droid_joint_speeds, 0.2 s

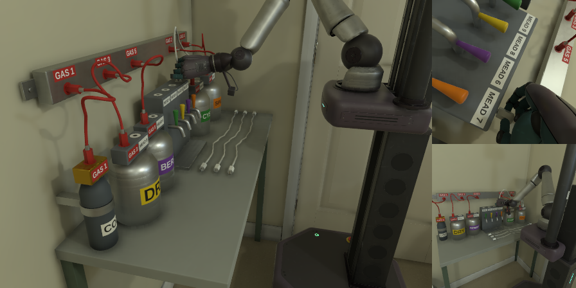R joints 33 46 43 116 -3 -49 -109, 657 15 260, 84 -48 -25, 50 87 1, 0, tips 16 38 104, 18 62 107, 6 45 63, -10 43 56, -22 41 51. Torso joints 699. Base. Camera 251 1084 508, 22 -88 -41, -97 -24 0

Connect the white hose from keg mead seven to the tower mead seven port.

[0.00, 0.03, -0.01, 0.00, -0.03, -0.02, 0.00, 1.00, 0.000, 0.000, 0.000, 0.000, 0.000, 0.000, 0.000, 0.000, 0.000, 0.000, 0.000, 0.000, 0.000, 0.000, 0.000, -0.001, 0.000, 0.000, 0.00]
